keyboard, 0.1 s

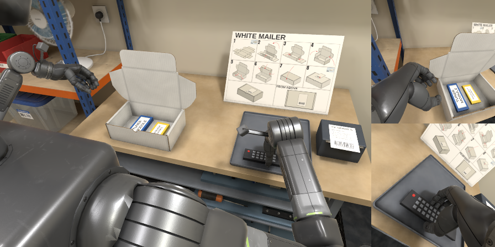R 228 600 560, 0 100 0, 28 0 96, 42, tips 15 16 124, 21 74 126, 4 72 126, -12 71 121, -27 74 109. L -376 427 785, 64 74 -18, -28 0 -96, 31, tips 15 -24 124, 21 -70 126, 4 -70 125, -13 -70 121, -28 -73 109. Base. Camera 1470, -4 62 78, 100 7 0

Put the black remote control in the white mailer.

R> x17 thumb 1 8 -2 index 0 -5 -1 middle 0 -2 0 L> x1
